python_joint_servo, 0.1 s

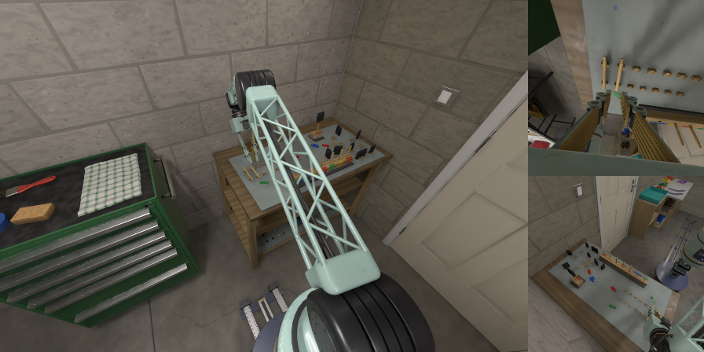R joints 11 73 48 -6 94 -10, 879 -200 122, -57 0 -82, 1 -100 -1, 26. Torso joints 187. Base. Camera 53 171 860, 63 -34 -70, -48 -88 0
arm.servo_j([0.190, 1.274, 0.836, -0.108, 1.633, -0.172])
arm.gripper.move(0.026)
torso.move(0.187)
base.move(0.000, 0.000, 0.000)

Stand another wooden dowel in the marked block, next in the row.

arm.servo_j([0.193, 1.305, 0.839, -0.110, 1.593, -0.168])
